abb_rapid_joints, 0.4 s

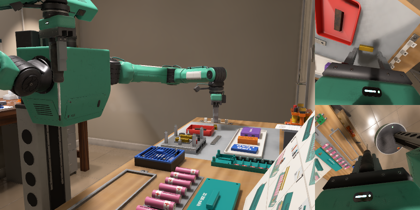R joints 156 71 -116 130 -51 106 -12, 333 -326 304, -1 -1 -100, -95 32 1, 29. L joints 78 64 -77 101 85 -93 -127, 573 395 48, 0 0 -100, -28 96 0, 63. Torso joints 553. Base. Camera 877 -852 309, -43 89 -15, 90 44 -1
T_ROB_R: MoveAbsJ [155.6,70.9,-116.0,129.9,-50.6,105.8,-12.0], vmax, fine, tool0;
T_ROB_R: g_MoveTo 28.7;
T_ROB_L: MoveAbsJ [78.1,63.8,-76.7,101.2,85.3,-93.1,-126.9], vmax, fine, tool0;
T_ROB_L: g_MoveTo 62.7;
Set_torso [552.9];
Set_base [0.0,0.0,0.0];

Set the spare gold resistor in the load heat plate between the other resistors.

T_ROB_R: g_MoveTo 0.0;
T_ROB_L: MoveAbsJ [76.2,63.1,-77.3,100.8,83.9,-91.2,-127.1], vmax, fine, tool0;
T_ROB_L: g_MoveTo 58.7;
